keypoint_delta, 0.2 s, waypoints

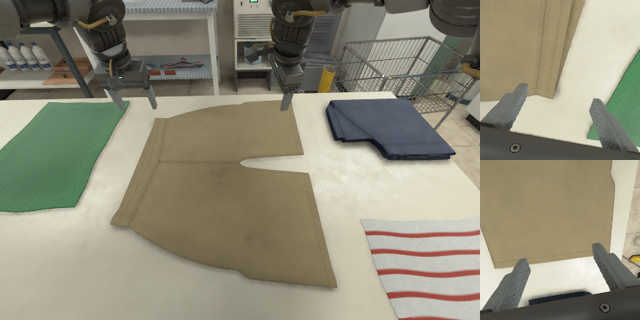R 112 354 568, 1 96 27, -23 -26 94, 79. L -287 371 544, 0 99 15, -100 1 -4, 79. Base. Head -5 48. Camera 1351, 0 74 67, 100 0 0

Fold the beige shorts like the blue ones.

R508507516485500512516493506 L505505510501499506501498504 B500500500 E500500
